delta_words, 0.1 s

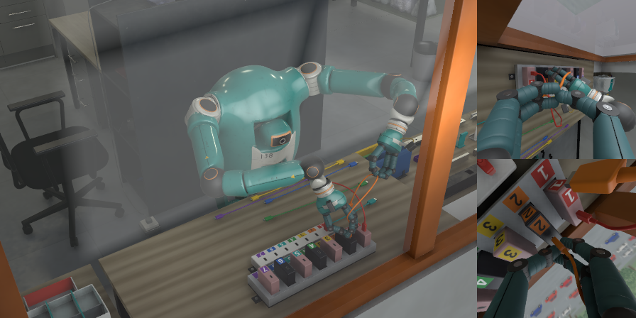R 288 1125 1267, 46 85 -26, 88 -47 0, 0, tips 0 -2 142, 12 13 147, -12 -3 141. L 374 976 1345, -43 71 -56, -65 -67 -35, 0, tips 0 7 130, 12 -4 131, -12 -3 131. Base. Camera 1233, -2 55 83, 100 4 0

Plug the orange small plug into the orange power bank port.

R down 4 tipaway 0t500531475i500467481m500482488 L right 0t500487491i500511493m500510493 B500500500
